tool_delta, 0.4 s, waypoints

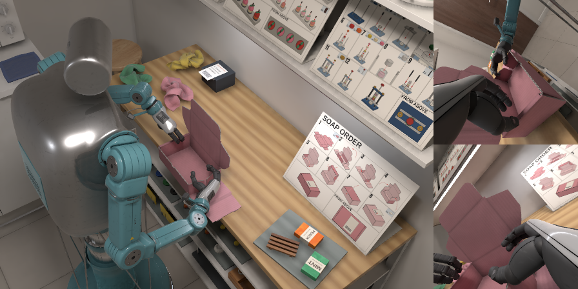R -27 1295 1118, -39 9 92, 91 -11 40, 46, tips 18 17 124, 21 78 125, 6 77 125. L -131 1278 1274, 33 92 19, -65 8 75, 22, tips 16 -28 124, 21 -66 125, 5 -66 125. Base. Camera 2170, 2 72 70, 100 -2 0

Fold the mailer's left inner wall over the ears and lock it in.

R508500508499500500501t497499500i500500500m498500500 L504486497501528480502t499501500i500499500m500500500 B500500500
